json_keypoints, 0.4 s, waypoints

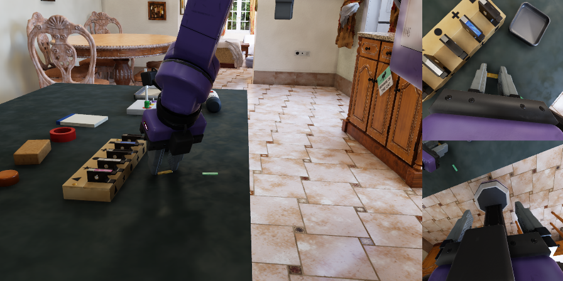R 353 -63 281, 0 0 -100, 0 -100 0, 94. L 540 112 17, 34 -37 -86, -74 -67 0, 27. Camera 318 694 284, 21 -92 -34, -97 -23 2
{"right": {"points": [352.7, -62.9, 401.4, 352.6, -5.8, 281.4, 352.7, -119.8, 281.4]}, "left": {"points": [499.3, 156.7, 121.1, 522.2, 96.0, 17.4, 557.3, 127.8, 17.4]}}

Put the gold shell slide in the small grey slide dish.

{"right": {"points": [353.2, -62.8, 401.3, 353.1, -5.8, 281.3, 353.3, -119.8, 281.2]}, "left": {"points": [504.6, 138.7, 154.5, 527.6, 79.1, 50.5, 561.0, 109.3, 50.3]}}
